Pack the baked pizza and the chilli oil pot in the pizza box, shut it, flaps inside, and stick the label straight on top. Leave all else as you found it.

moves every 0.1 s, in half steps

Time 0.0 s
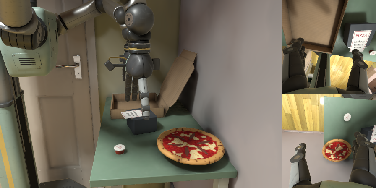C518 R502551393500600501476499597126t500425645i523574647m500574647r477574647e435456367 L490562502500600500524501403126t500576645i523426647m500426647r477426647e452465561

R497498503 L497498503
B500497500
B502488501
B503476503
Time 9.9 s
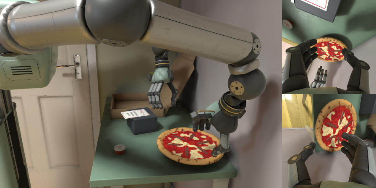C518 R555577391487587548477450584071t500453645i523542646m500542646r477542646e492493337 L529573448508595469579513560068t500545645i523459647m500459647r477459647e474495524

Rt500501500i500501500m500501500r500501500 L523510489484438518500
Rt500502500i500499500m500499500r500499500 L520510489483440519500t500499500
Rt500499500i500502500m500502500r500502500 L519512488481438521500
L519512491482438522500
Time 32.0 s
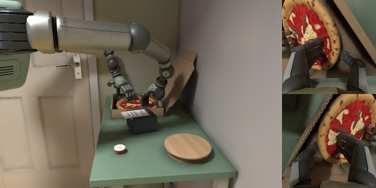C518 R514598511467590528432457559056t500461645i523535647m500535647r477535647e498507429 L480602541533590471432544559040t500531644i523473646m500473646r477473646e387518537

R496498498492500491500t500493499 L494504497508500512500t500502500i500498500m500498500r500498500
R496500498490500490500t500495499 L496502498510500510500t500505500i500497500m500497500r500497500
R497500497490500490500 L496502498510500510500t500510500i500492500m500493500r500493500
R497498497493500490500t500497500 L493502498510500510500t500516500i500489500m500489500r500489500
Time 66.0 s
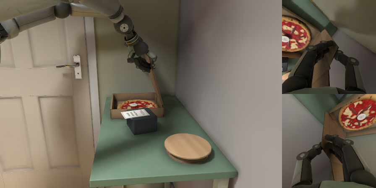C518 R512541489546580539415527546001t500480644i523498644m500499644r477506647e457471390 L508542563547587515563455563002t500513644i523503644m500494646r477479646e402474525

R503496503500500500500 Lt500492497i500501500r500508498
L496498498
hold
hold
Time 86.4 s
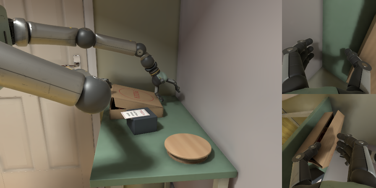C518 R457576505538548579517412545043t500469644i523530647m500530647r477530647e471540377 L544590536556583505417556492088t500554645i523449647m500448647r477449647e434510510

R524514499e506492497
R525512501t500500501e506490497
R527510499e504494496
R527510499500502500500e504496496
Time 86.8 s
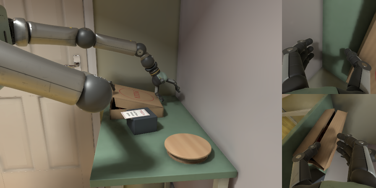C518 R461579506538548579517412545044t500467645i523530647m500530647r477530647e471539376 L544591536555583505417556492087t500553645i523449647m500448647r477449647e434510510

R527508499500500503500
R525506501500500514500t500501500
R523508501499500525500
R520510500496500534500
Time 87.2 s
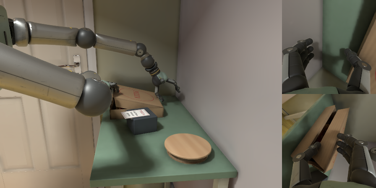C518 R465581506534551579524414545043t500468645i523530647m500530647r477530647e471541374 L544591536555583505417556492087t500553645i523449647m500448647r477449647e434510510

R517510500495500538500 Lt500502500
R517508500496502540500e493510504
R514506500498502538500
R513506499498500532500 Lt500501499
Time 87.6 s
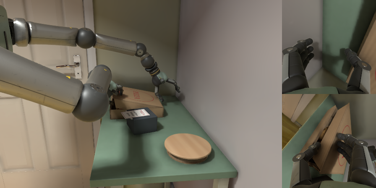C518 R469583506516562577550427548045t500467645i523530647m500530647r477531647e469544374 L544591536555583505417556492088t500554645i523449647m500448647r477449647e434510510

R510506499497500525500t500501499 Lt500501499
R507504499498500516500t500503499
Rr500496500
R503502497499500501500t500504499i500499500m500499500r500498500
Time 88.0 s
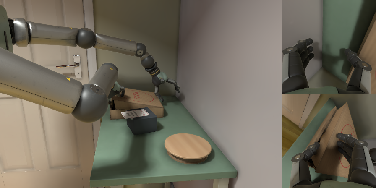C518 R469584506508564577558434548047t500465645i523530647m500530647r477533647e468545375 L544591536555583505417556492087t500553645i523449647m500448647r477449647e434510510

Rt500508498i500496499m500496499r500496499
Rt500513497i500494499m500493499r500493499 Lt500502500
R503500497499500501500t500515496i500493498m500493498r500492498
R506502497498500510500t500513497i500496499r500492499
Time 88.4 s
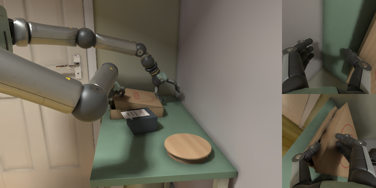C518 R469584506508564576558435549039t500469644i523525646m500526646r477533646e468545375 L544591536555583505417556492087t500553645i523449647m500448647r477449647e434510510

R507504499498500518500t500509498m500496499 Lt500502500
R509506497497502525500t500504500i500500501m500499500r500494500
R509508497496502531500t500501500i500501501m500501501r500495500
R500510497495502532500t500501500i500502501m500502501r500496500
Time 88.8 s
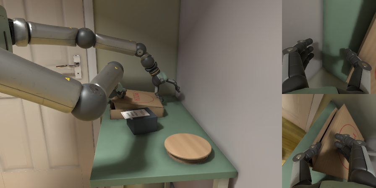C518 R470585507497566575568446550036t500469645i523524646m500523645r477531646e468545377 L544590536556583505417556492087t500553645i523449647m500448647r477449647e434510510

R490510496496500534500t500501500m500502501r500497500
R485510495495500535500i500502501m500502501r500497500
R480512494495500535500i500502500r500497500 Lt500502500
R483510497496500528500t500499500i500505500m500505500r500497500 Lt500502500
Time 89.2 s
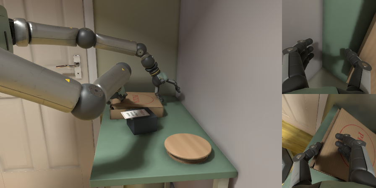C518 R467587506481565574579466550037t500470645i523526647m500525647r477532647e466546380 L544591536555583505417555492088t500554645i523449647m500448647r477449647e434510510

R487510495498500521500m500505500
R492506497498498513500r500496500
hold
Rr500495499
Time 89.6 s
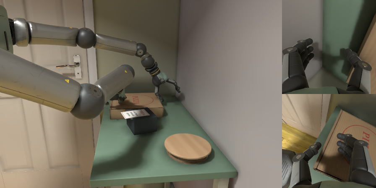C518 R466588506474564573582474551043t500469645i523530646m500530647r477533647e465546381 L544591536555583505417556492088t500555645i523449647m500448647r477449647e434510511

Rr500494499 Lt500501500
R496498498 L496496496
R497488497r500494499 L500490497
R497474497r500494499e508484503 L506480497t500501500
R499456499r500499500e513476502 L509460497t500499500
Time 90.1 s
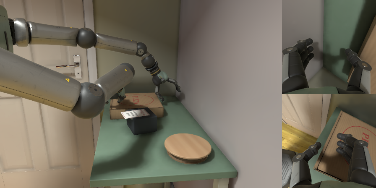C518 R465587506474564573582475551043t500469645i523530646m500530647r477528646e466545381 L545590536555583505417556492089t500555645i523449647m500448647r477449647e435509509

R500446497r500502500 L504446496
R497444497r500503501 L499438496
R496450498 L494436497
R497470500 L493446498
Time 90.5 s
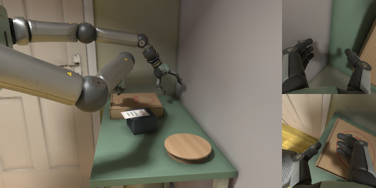C518 R465575506474564572582475551043t500469645i523530646m500530647r477529647e468540382 L547577536556583505417556492088t500554645i523449647m500448647r477449647e435503510

R500486497 L493460496
R500494497 L494478494
hold
hold
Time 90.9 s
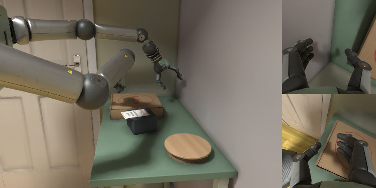C518 R466573506474564572582475552043t500469645i523530646m500530647r477530647e468539382 L546572536555583505417556492088t500554645i523449647m500448647r477449647e434500511

hold
B496501497
B484505490
R496498496 B471509483
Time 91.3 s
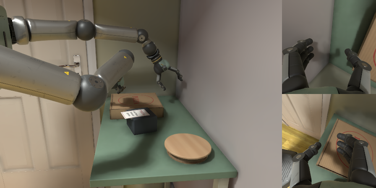C518 R464574504475564573583475550043t500469645i523530646m500530647r477530647e465539381 L546573533555583504417555493088t500554645i523449647m500448647r477449647e432500510

B464511479
B468509481
B482505489
hold
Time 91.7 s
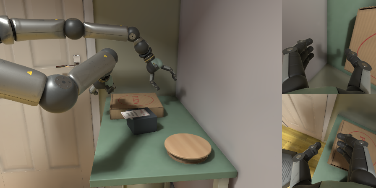C518 R454572499479564574585474546043t500469645i523530646m500530647r477530647e451540375 L536570524556583502418557497088t500554645i523449647m500448647r477449647e425500507

R517508500500502503500
hold
R492494497 L493492498501500499500
hold
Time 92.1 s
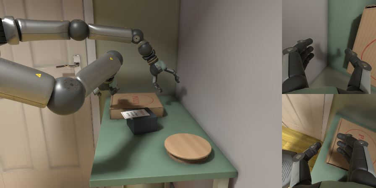C518 R458574500479564574586476546043t500469645i523530646m500530647r477530647e452540375 L541573525555583502417555497088t500554645i523449647m500448647r477449647e426500507

hold
hold
hold
hold
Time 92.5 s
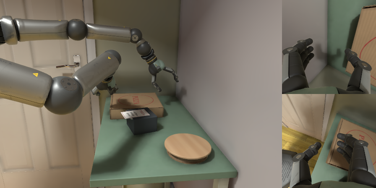C518 R457573499479564574585475546043t500469645i523530646m500530647r477530647e452540375 L539572525556583502417556497088t500554645i523449647m500448647r477449647e425500507

R512494486500504500500 L482496490t500499500
R526490472500506500500 L464494482500498497500t500495500i500503500m500504500r500504500
R543486459500510500500 L443492475502496493500t500492500i500507500m500507500r500507500e439510578
R558484448500514500500 L430492464500496492500t500489500i500510500m500510500r500511500e427518580
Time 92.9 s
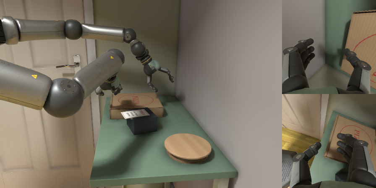C518 R464571493483564575588475540043t500469645i523530646m500530647r477530647e453540371 L531571521558581504419559496079t500550645i523452647m500453647r477453647e417500518

R571482438500516500500 L418492457500496492500t500490500i500511500m500511500r500512500e422524574
R584480429500518500500 L409492445502496490500t500492500i500511500m500512500r500512500
R591476422500520500500 L400494438502494487500i500512500m500512500r500512500
R591476422501520499500 L400498432503494486500t500495500i500512500m500512500r500512500
